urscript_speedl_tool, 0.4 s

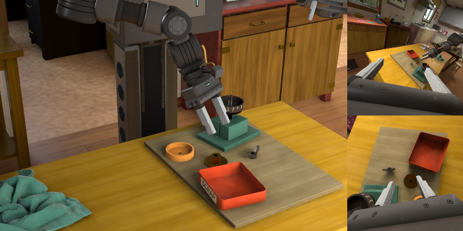R 114 694 1318, 41 86 -29, -58 0 -82, 59. L 457 508 1615, -34 30 -89, -94 -11 32, 110. Base. Camera 812, 0 45 89, 100 0 0

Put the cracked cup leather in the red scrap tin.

speedl(in_tool([0.014, -0.165, -0.127, -0.01, 0.03, 0.00]), a=5) # right
rq_move(43) # right
speedl(in_tool([0.000, 0.000, 0.000, 0.00, 0.00, 0.00]), a=5) # left
rq_move(0) # left
set_base([0.000, 0.000, 0.000])
